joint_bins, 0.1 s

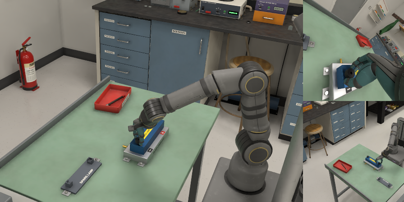R joints -28 6 -3 114 -43 55 94, 456 79 82, -1 1 -100, 69 -72 -1, 31, tips 13 17 105, 18 60 105, 3 60 105. Torso joints 467. Base. Camera 43 1015 842, 32 -80 -50, -92 -40 5

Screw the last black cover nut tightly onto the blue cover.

132 121 121 135 147 104 77 98 128 128 128 128 128 128 128 128 128 128 128 128 128
